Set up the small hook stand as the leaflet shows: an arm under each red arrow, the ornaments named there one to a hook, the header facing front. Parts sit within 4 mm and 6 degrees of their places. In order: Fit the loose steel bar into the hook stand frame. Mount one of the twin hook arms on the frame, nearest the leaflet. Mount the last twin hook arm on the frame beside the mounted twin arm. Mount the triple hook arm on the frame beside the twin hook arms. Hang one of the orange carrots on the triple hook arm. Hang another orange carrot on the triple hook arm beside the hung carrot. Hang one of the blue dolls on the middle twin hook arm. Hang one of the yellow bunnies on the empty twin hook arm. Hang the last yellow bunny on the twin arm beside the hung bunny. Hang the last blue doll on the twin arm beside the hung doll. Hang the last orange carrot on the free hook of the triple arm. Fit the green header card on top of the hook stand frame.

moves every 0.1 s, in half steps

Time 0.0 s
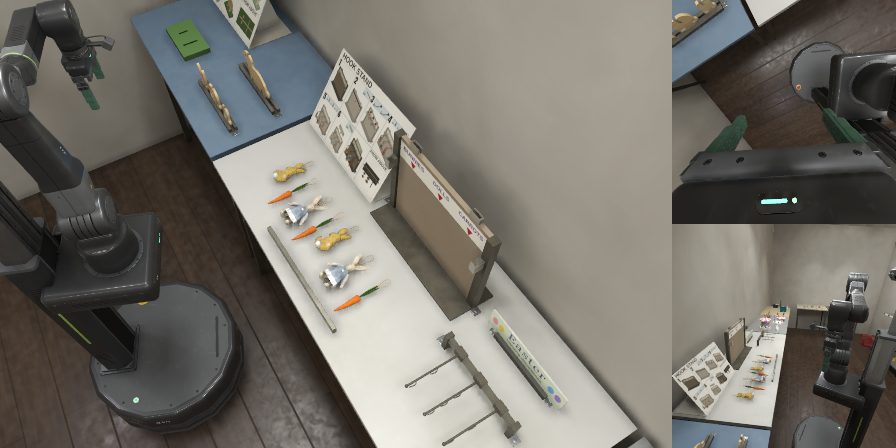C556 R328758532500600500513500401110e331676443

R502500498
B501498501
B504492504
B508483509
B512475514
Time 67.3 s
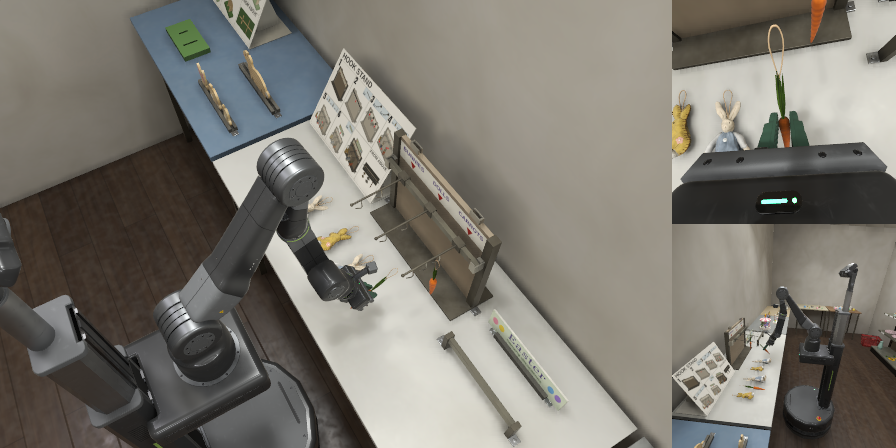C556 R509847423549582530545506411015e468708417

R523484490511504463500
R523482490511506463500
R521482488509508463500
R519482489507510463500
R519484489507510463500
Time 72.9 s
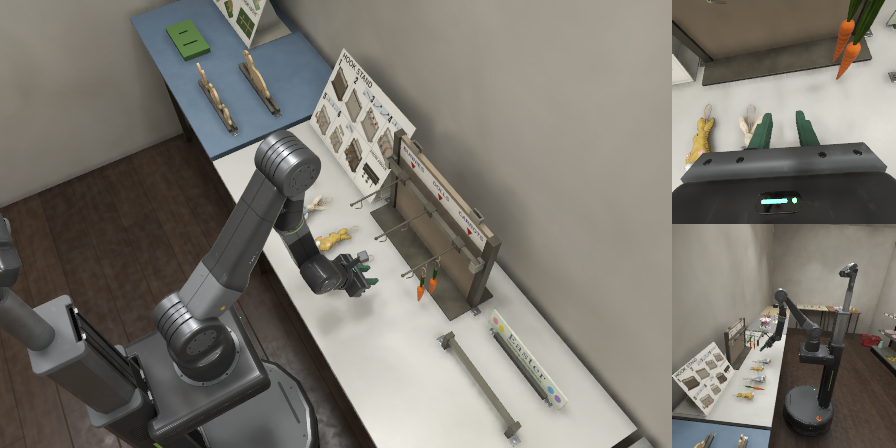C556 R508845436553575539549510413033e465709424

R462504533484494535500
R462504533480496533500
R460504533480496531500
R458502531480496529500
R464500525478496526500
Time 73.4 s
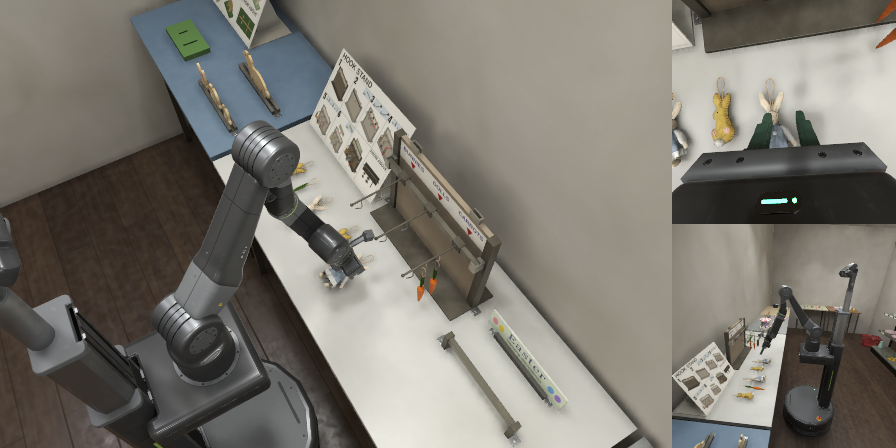C556 R498846445526593526549511413033e455703425

R468500522475496520500
R473502518475498516500
R481500511481498511500
R488500505488498507500
R494500500
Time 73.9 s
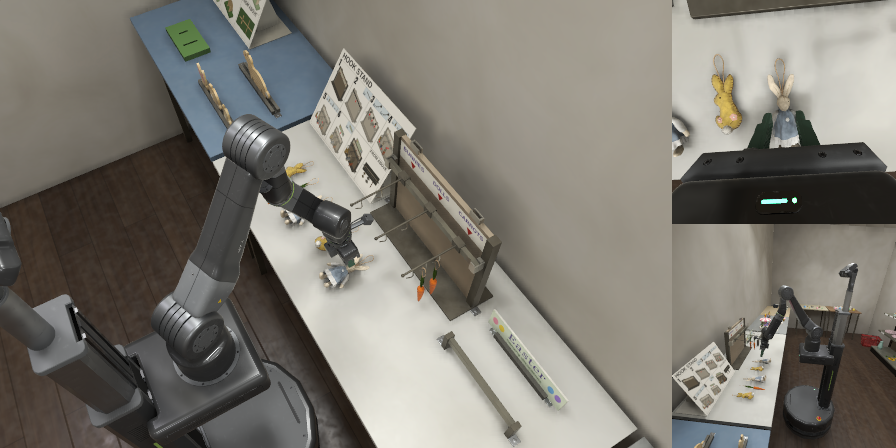C556 R492847450513599508550500413033e451704430

R498498500498498500500
R498498500
R498498500500500500500
hold
hold
hold
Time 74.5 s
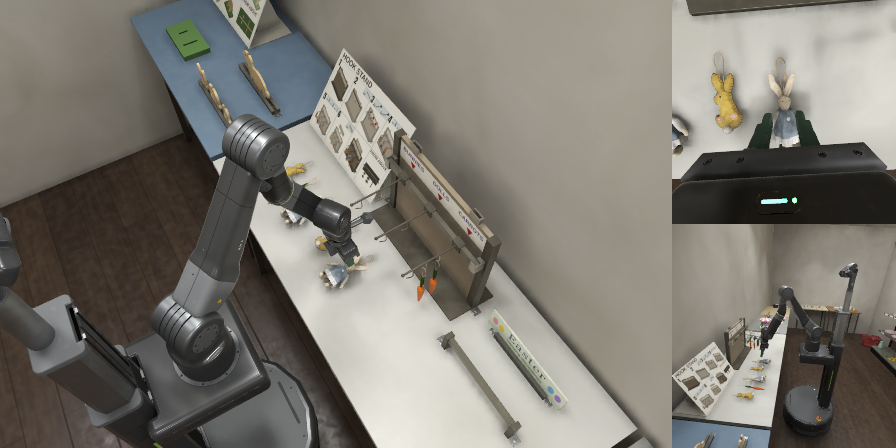C556 R492846450512599507551500414033e451704430

hold
hold
R500498496
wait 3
R502524502495500508500
R508548503489500517500
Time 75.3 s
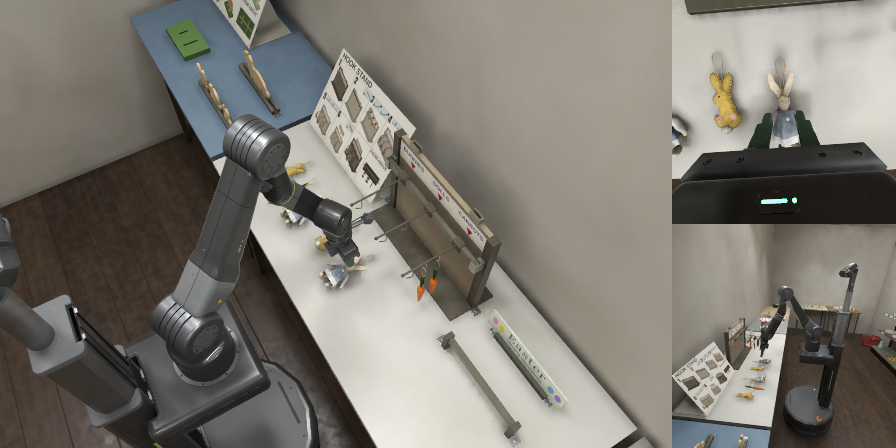C556 R492848450510599506551500414033e452705431

R510564503491500519500
R508564501493500513497
R504556500496500506500
R500542500
R498524500
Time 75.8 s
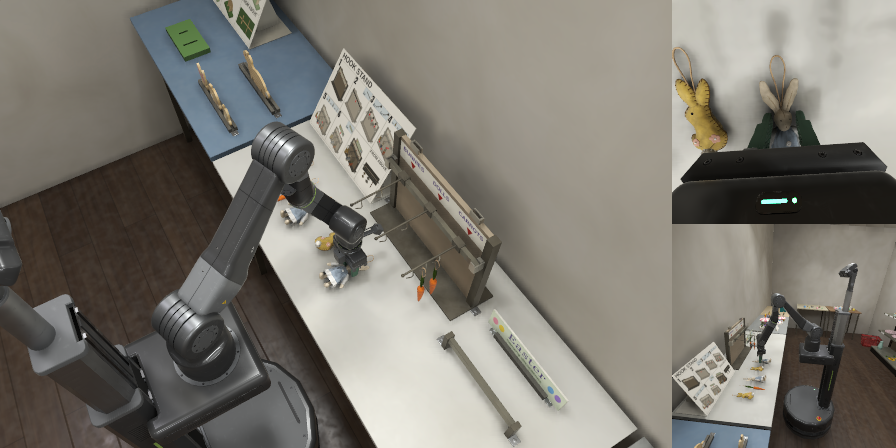C556 R494864451500600500551500414030e462719439

R500508500500500500497
hold
R500498498500500500497
hold
R498498498500500500497
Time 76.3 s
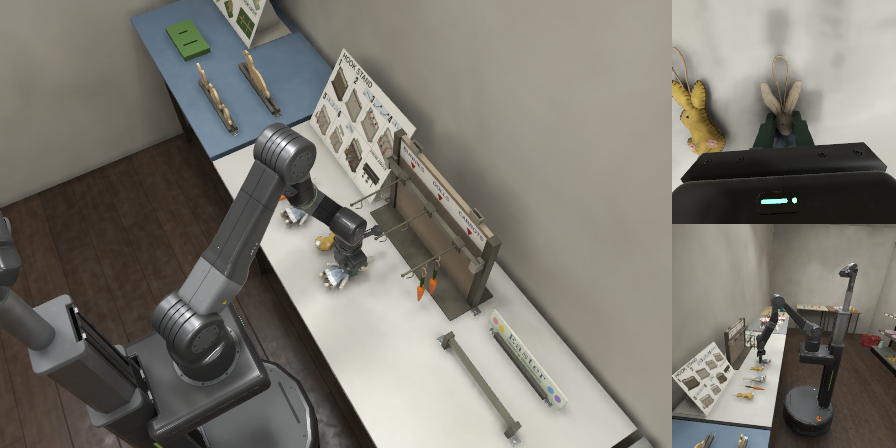C556 R494865451500600500551500414024e462720440

hold
R498500498502500498497
hold
R500500498500500500497
R500500498500500500497
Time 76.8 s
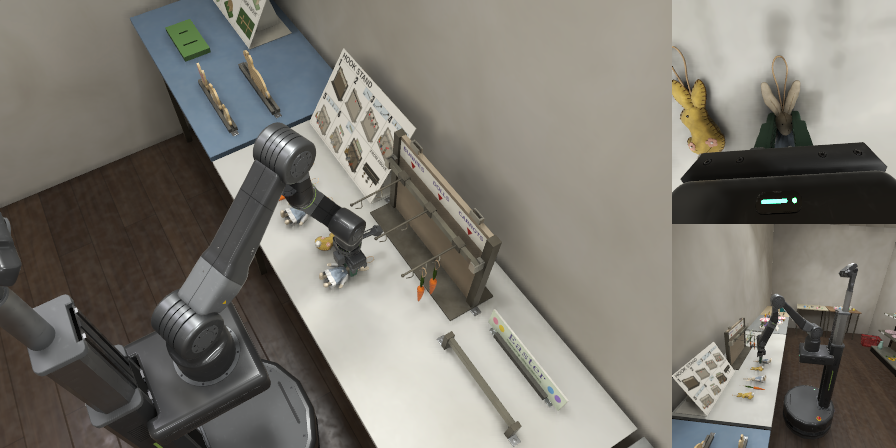C556 R494865451500600500551500414022e462720440

R498494498500500500497
R494468496500500500497
R492440495504498498497
R493434492513496489497
R500444494521496480497
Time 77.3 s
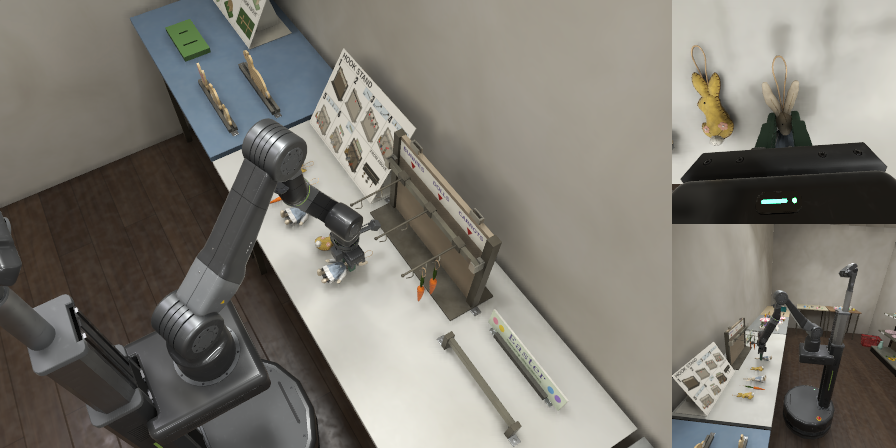C556 R493855450504600504552502415020e457711434

R508462497524496476497
R512476499526494474497
R512482499528492472497
R512482497526494472497
R514480497524494472497
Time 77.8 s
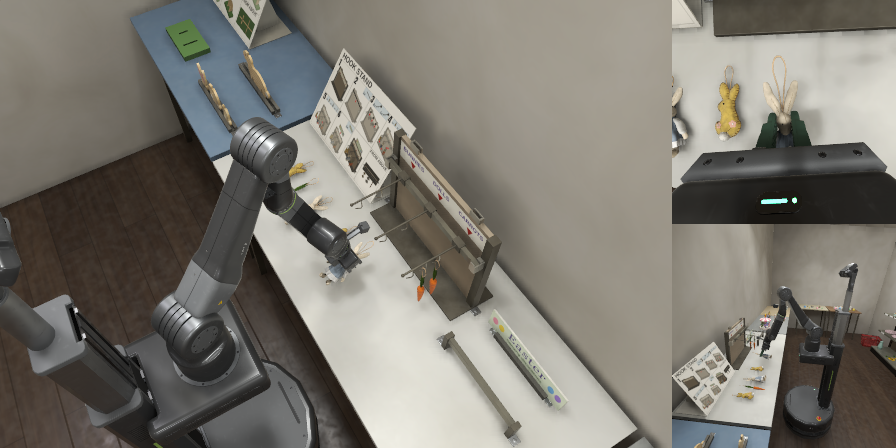C556 R496848450526592529558509419019e455705429

R514480497524494470497
R512480495522496468497
R512480495520498467497
R514480497516498465497
R514480495514500465497
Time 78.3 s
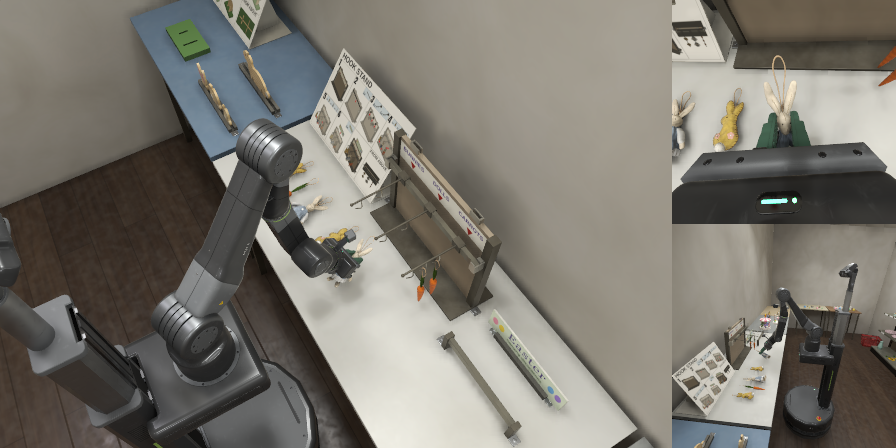C556 R500843449550574546563505423018e457709432

R514480493511504463497
R512480493509506463497
R512478493509508463497
R511478491510512465497
R509480491510514465497
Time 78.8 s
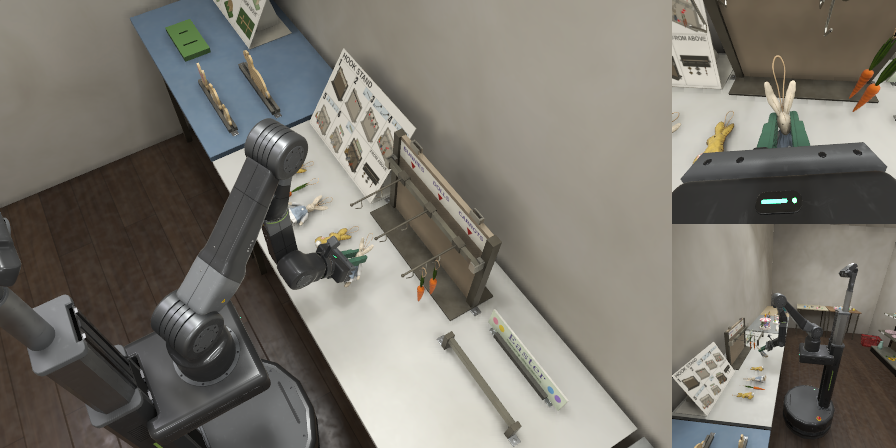C556 R503838448571551548559493420017e458719442

R509480491512516467497
R509480491514518469497
R509480491516518469497
R507482491518518471497
R505484492520518473497
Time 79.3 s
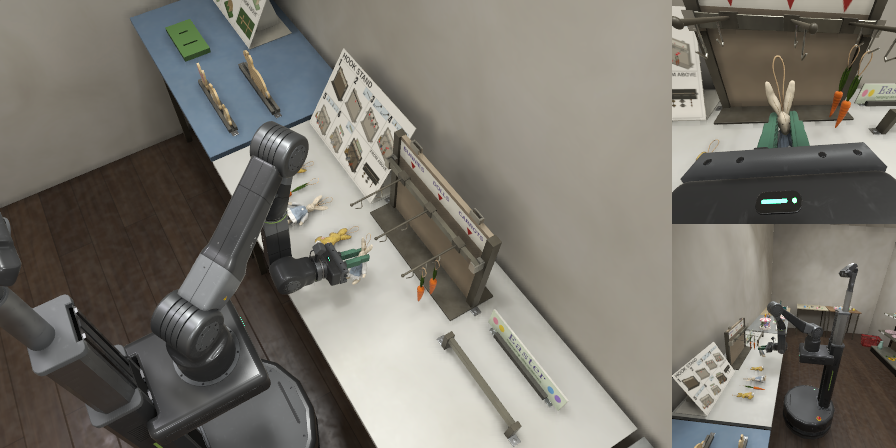C556 R506833446589522539543488410016e457734454

R505484492522518474497
R505484492521516478497
R503488492517512483497
R500492494511508489500
R500494496507504491497
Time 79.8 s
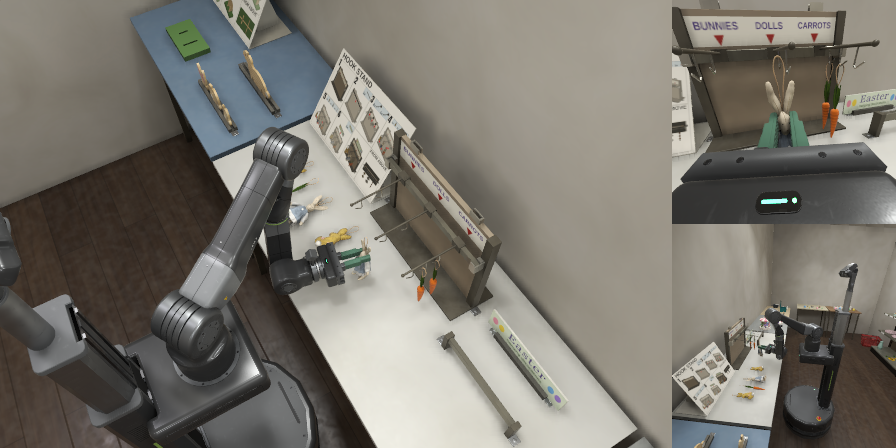C556 R507830444596497528528498404015e456744460

R500496496508504493500
R502498496506502496497
R500496498
R500498498500500500497
hold
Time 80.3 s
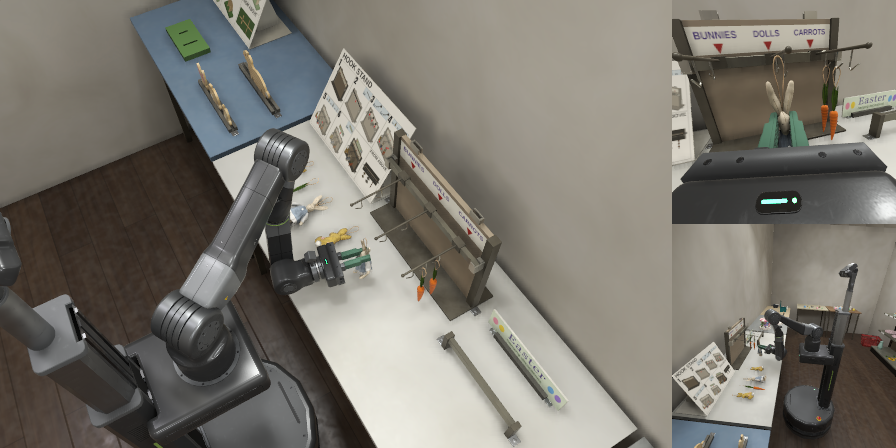C556 R507829444596493526526500403015e457746461

R500498498500500500497
hold
R502498500500500500497
R521498511
R544498521500500500497
R554498524
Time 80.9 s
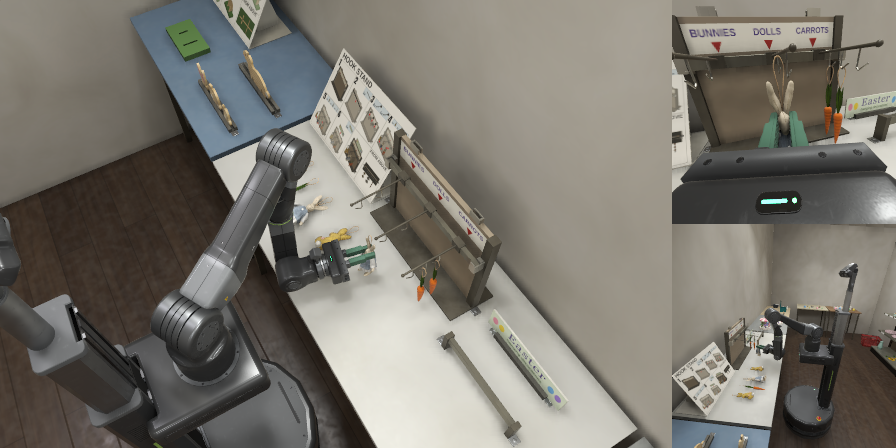C556 R512829446596493526526500403015e459744459

R552498524
R547498511500500500497
R544498497
R538498493
R532498500500500500497
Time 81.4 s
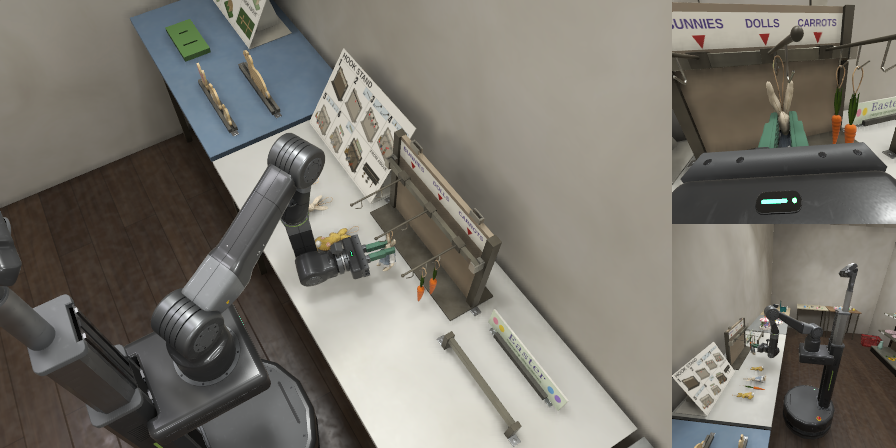C556 R525829449596493526526500403014e466741452

R529498510
R529500514
R523508512
R517514509500500500497
R510516505
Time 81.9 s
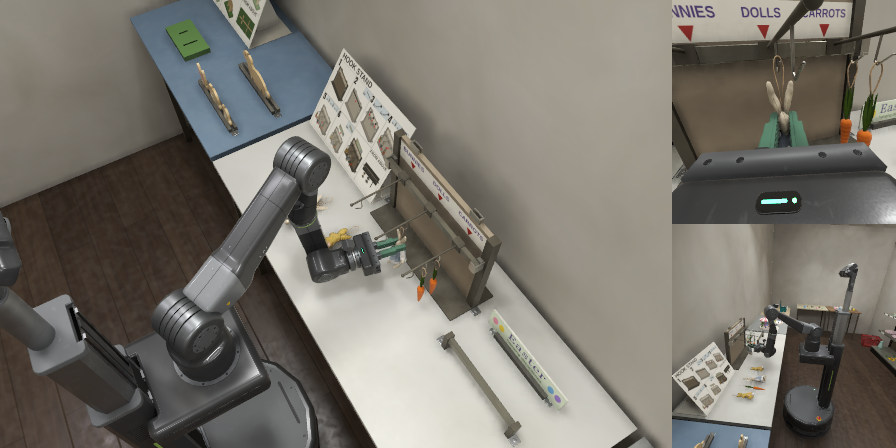C556 R532831452596493526526499403014e469743450

R508514501502500500520
R504510500
hold
R498500498
hold
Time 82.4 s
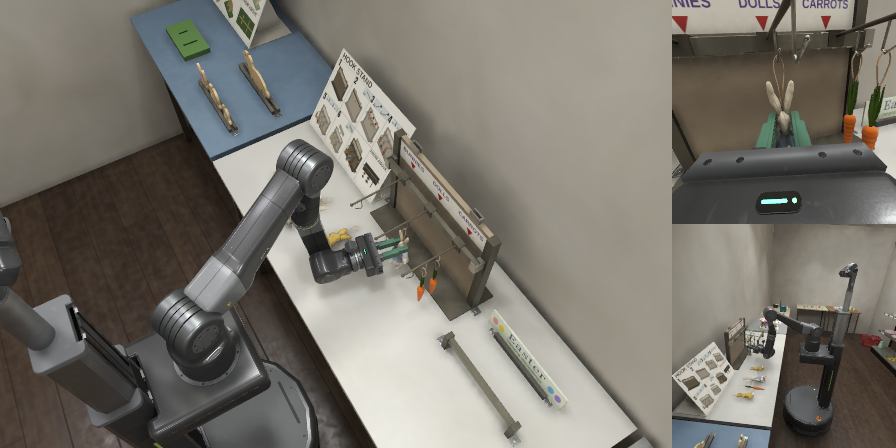C556 R533833453596492526526500403030e470745451

R500500498
hold
hold
hold
R469498490
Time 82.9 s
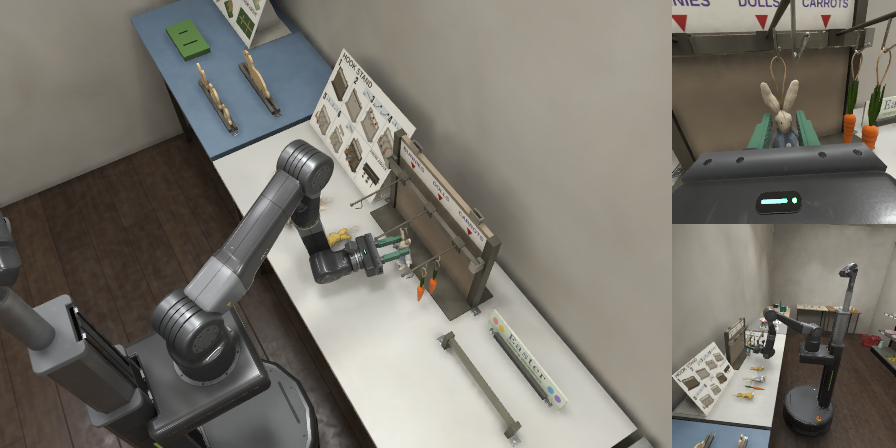C556 R534833453596492526526500403034e470745451

R437498482498500502500
R414498478496498502500
R410500476494494504535
R425504485487490513500
R446506498481484519500
